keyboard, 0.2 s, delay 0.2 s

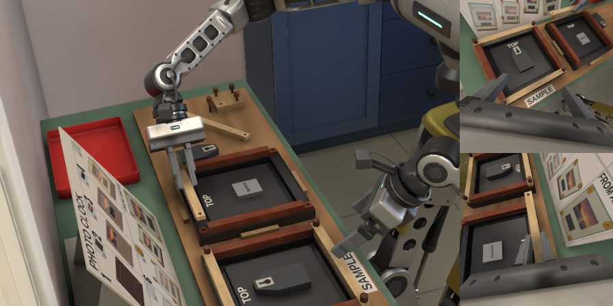R -153 867 1224, 18 76 -62, -96 -1 -28, 16. L 137 812 986, -59 77 26, 40 0 91, 110. Base. Camera 955, -4 55 83, 100 8 0

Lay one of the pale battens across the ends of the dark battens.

R> f3 x16
